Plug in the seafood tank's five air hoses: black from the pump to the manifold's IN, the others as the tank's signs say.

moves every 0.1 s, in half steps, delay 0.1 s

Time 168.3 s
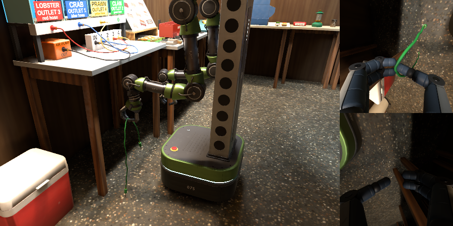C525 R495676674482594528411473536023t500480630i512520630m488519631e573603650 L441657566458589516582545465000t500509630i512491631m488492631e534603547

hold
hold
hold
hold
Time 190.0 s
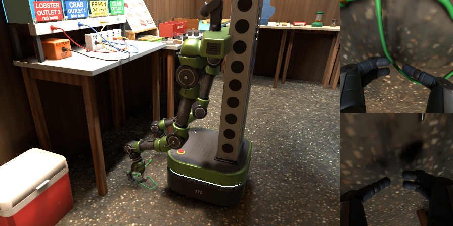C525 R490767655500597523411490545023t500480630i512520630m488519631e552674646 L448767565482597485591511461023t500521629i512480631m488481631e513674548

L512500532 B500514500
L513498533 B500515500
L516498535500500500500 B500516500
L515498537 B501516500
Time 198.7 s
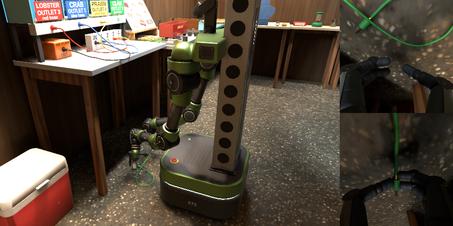C525 R476764656499597523411489544006t500487625i512510630m488511630e536673628 L439756589478597505521510403022t500520629i512481631m488481631e499672540

L489524532501546502500
L491526525501542502500
L493528520501536502500
L495532515502522499500
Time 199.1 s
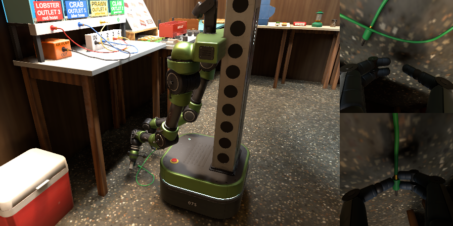C525 R476763656500597523411489544006t500487625i512510630m488511630e536673628 L437760594480597510497510401022t500520629i512481631m488481631e498670543

L496534512502512499500
L498526507
hold
hold
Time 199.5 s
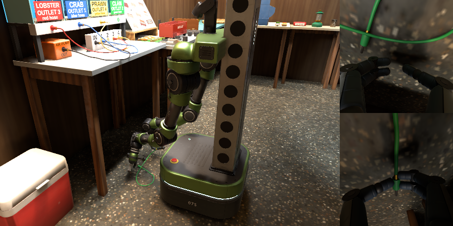C525 R476764656500597523411489544006t500487625i512510630m488511630e536673628 L436766597482597514484511402022t500520629i512481631m488481631e496669547

hold
R509496496493494503500 L501494514501508502500
R519496495483488507500 L505492530503518501500
R529494493476484510500 L508490548504530500500
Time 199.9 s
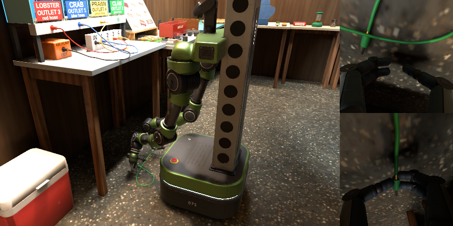C525 R477763656498598521410489543006t500487625i512510630m488511630e537673628 L436766598481597515481511402022t500520629i512481631m488481631e496669547

R531494492472484511500 L515490559504536500500
R529494493474484510500 L519494565505540502500
R523496493480486508500 L524500566505542502500
R516498496487492505500 L523504558507538502500
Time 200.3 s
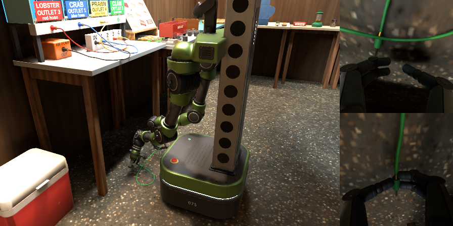C525 R482763654491599505407490535006t500487625i512510630m488511630e544674627 L439765609485597521460513409022t500520629i512481631m488481631e497668549

L521506548506530500500
R502498499 L517506532504522500500
L513506523503516501500
L509504512503510501500
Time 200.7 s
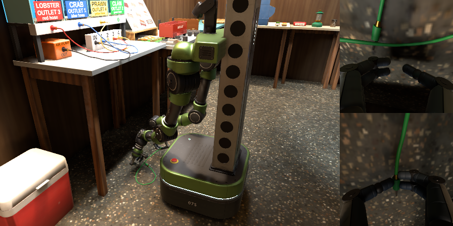C525 R483762654489599500406490534006t500487625i512510630m488511630e546675627 L443766617489596526445515418022t500520629i512481631m488481631e497667552

hold
L501498502
L500498500500500500500
hold
L500496500
L500484500
